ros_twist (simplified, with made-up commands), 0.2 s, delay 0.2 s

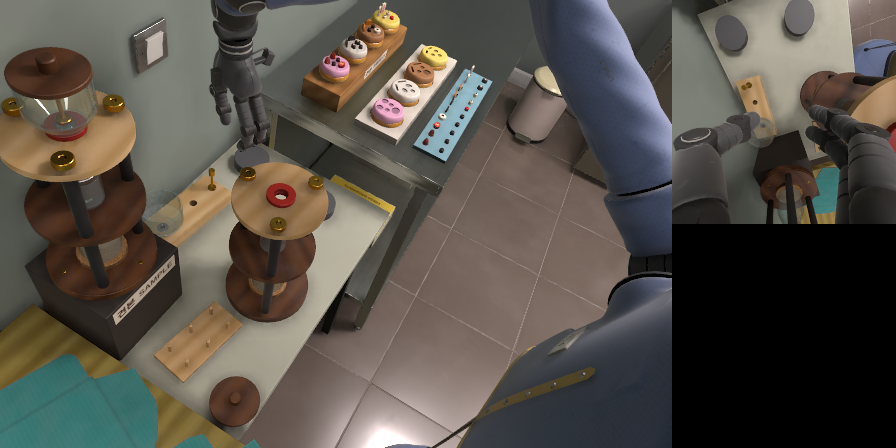R 877 -50 1088, -5 -1 -100, -98 18 5, 62, tips 0 -43 176, 15 42 178, -15 41 178. Camera 298 517 1816, 29 -56 -77, -75 -64 18

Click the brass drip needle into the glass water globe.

twist: {linear: {x: 0.133, y: -0.039, z: -0.182}, angular: {x: 0.09, y: -0.03, z: -0.24}}
gripper: {position: 0.062}
thumb: {thumb_x: 0.000, thumb_y: 0.000, thumb_z: 0.000}
index: {index_x: 0.000, index_y: 0.000, index_z: 0.000}
middle: {middle_x: 0.000, middle_y: 0.000, middle_z: 0.000}
